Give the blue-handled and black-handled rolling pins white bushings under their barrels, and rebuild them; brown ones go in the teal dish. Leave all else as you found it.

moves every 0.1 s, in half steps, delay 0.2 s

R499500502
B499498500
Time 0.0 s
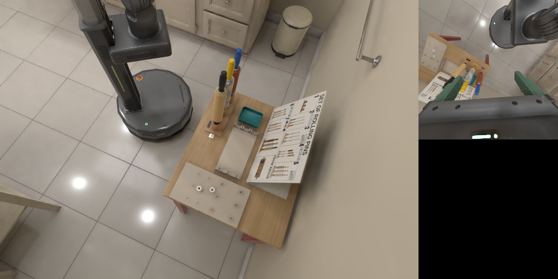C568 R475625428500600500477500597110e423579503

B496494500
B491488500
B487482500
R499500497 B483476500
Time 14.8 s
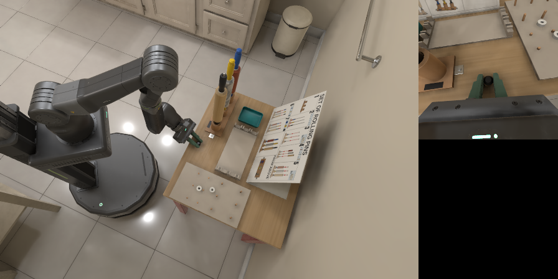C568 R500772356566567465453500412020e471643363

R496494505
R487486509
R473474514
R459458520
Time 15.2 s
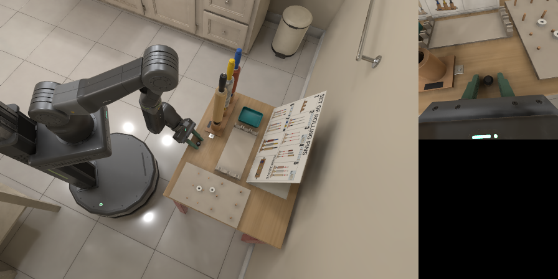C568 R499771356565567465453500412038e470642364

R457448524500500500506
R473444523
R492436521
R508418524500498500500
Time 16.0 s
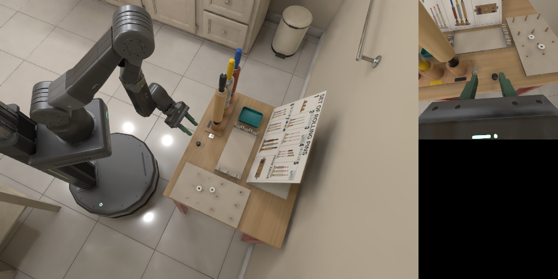C568 R493744367566567466455500411044e448612373

R521394526500496500500
R523394522
R520402519501498498500
R514422516
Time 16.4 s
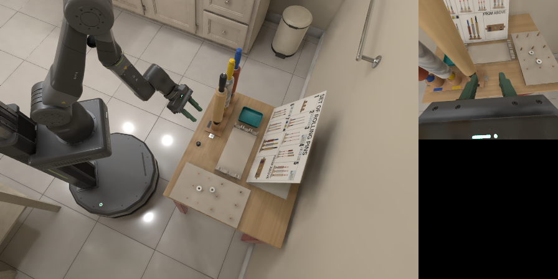C568 R498721372567567469458500409044e428596374

R512438512
R512446512
R511448510498498499500
R511448510
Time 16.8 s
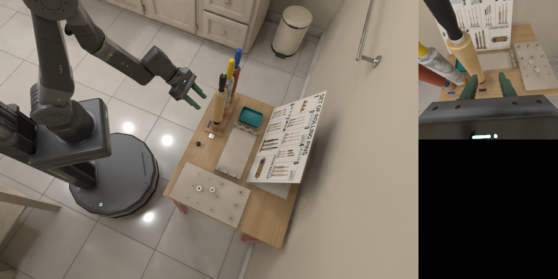C568 R502705375567567470459500409044e416589374

R511448510
R511446510
R513438511500500500500
R519416516
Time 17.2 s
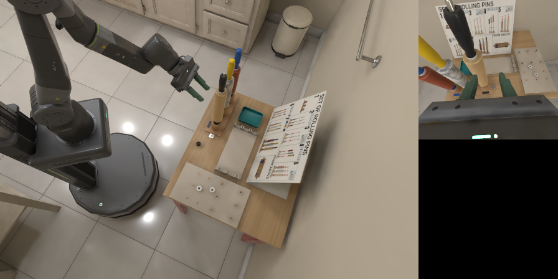C568 R505694378568567470460500409044e409586373

R522406520
R521412517500498500500
R522436511
R523472503
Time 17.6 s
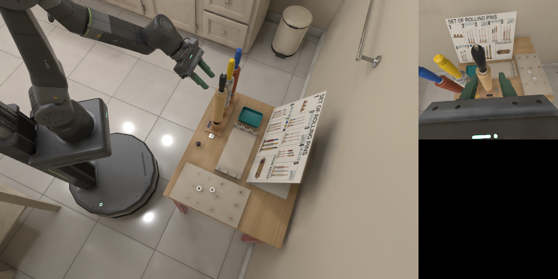C568 R509677381568567470460500408044e400584372

R528506494
R539532484
R545542480
R537536483
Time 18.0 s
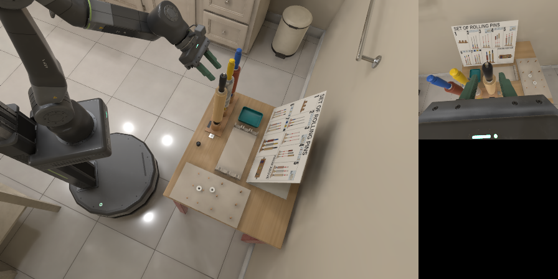C568 R515673381568567471460500408044e405585373

R521520490
R506506496
R499500497
hold
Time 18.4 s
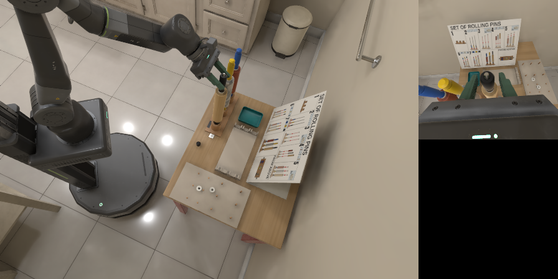C568 R522679378568567471460500408044e411587374

hold
R497498501
R495498502500500500460
R495498502500500500460
R496500500500500500460
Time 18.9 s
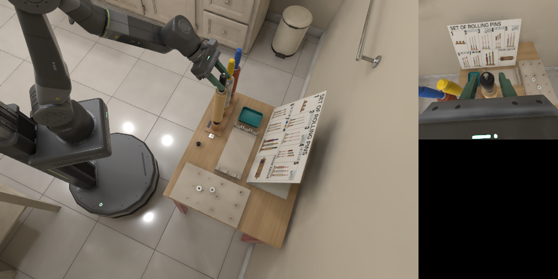C568 R522679378568567471460500408044e411587374

R498500499
R498498499500500500460
R498498499500500500476
R498496499
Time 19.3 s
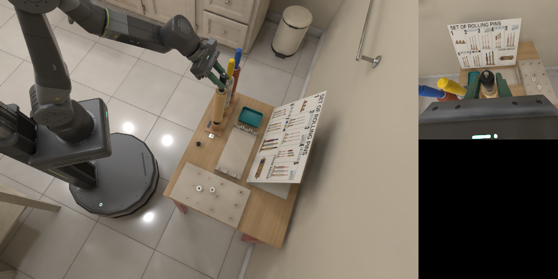C568 R521680378568567471460500408024e411587374

R498484499
R498468499
R498442499
R498418499
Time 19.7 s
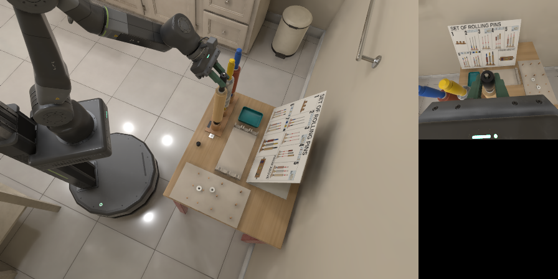C568 R521677378568567471461500408024e409587374

R496406500
R496410498
R498432499
R500456500
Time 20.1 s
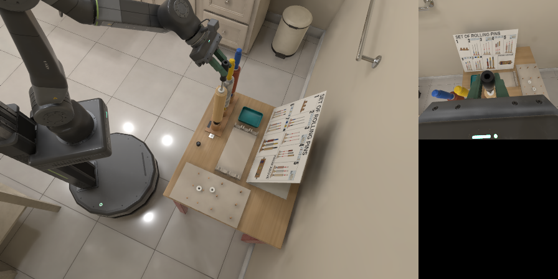C568 R521658378568567471461500408024e401584371

R500478500
R498492499
hold
hold
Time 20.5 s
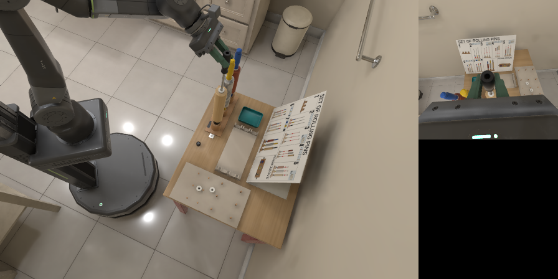C568 R521653378568567471460500408024e399583371

R489498486
R479500470
R467518453
R464544442
R473574447
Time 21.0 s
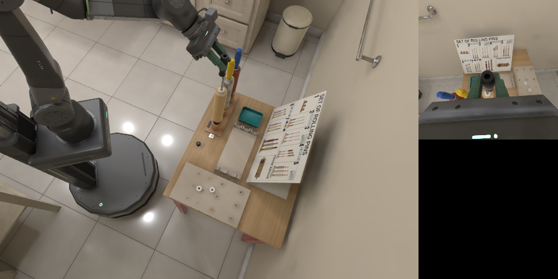C568 R518654373568567471461500408024e396582368

R483594458
R494606471
R499604479
R500588487
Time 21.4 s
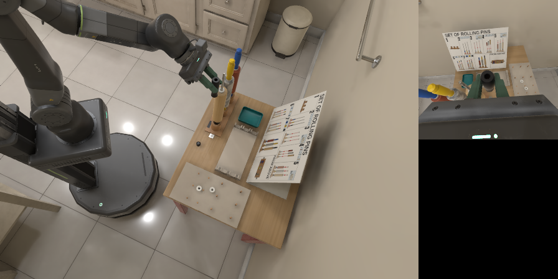C568 R514673363568567471460500408024e400583367

R497568492
R499556493
R499552493
R501552494
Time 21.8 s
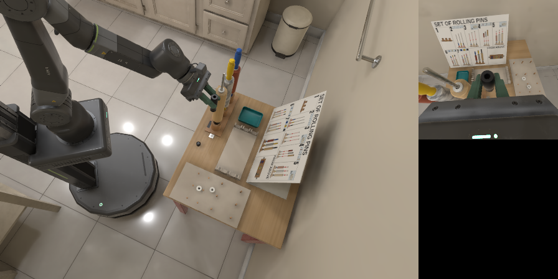C568 R514689361568567471460500408024e411586366

R500550496
R500554496
R499558493
R499578493
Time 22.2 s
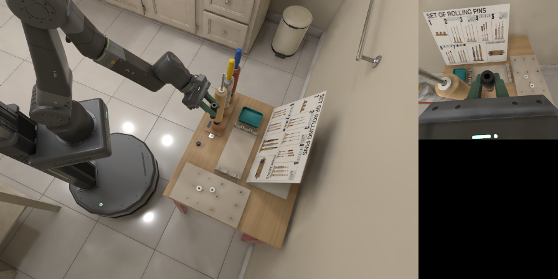C568 R514701360568567470460500408024e420590365

R498598490
R499610488
R499610488
R498608490
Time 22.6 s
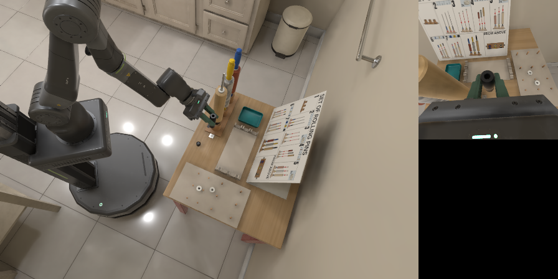C568 R514721358568567470460500408024e436600362

R497608492
R495606491
R496602494
R496586498
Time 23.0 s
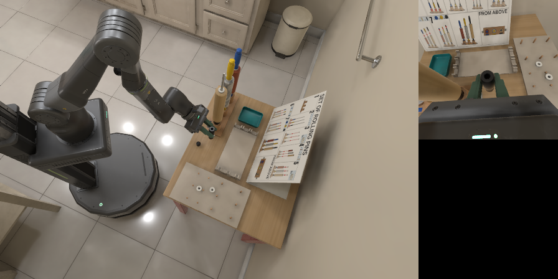C568 R514745356568567471460500408024e455617359

R497568501
R497544501
R497524501
R498508499
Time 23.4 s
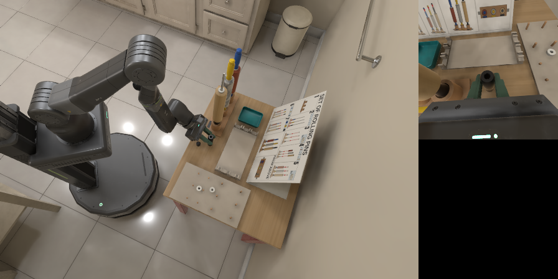C568 R514761356568567471460500408024e465631358

R498502499
hold
hold
R498498499
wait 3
R499498502500500500520
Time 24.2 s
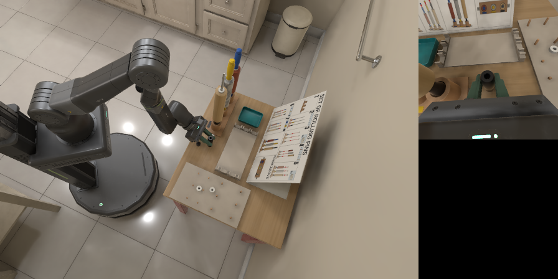C568 R514762355568567471460500408024e465632358

hold
hold
hold
hold
hold
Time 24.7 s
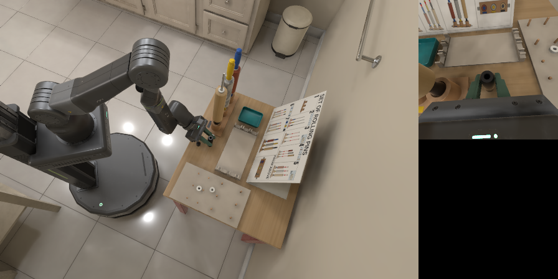C568 R514762356568567471460500408044e465632358

R495496502
R484488505
R471474510
R454456517
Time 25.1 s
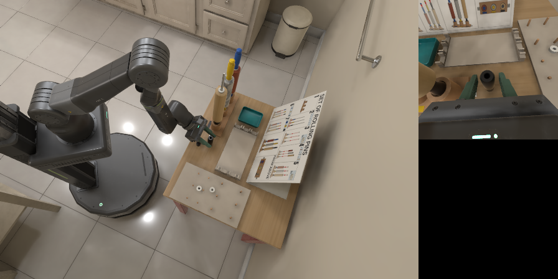C568 R513761356568567471460500408044e465631359

R448444524500500500522
R458440526
R471434528
R477420533
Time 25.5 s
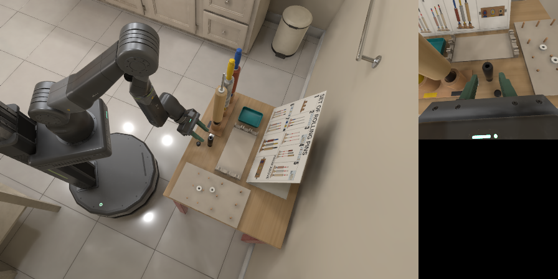C568 R504750361568567471460500408044e457621363

R478406540
R477400542
R478402545
R484402546
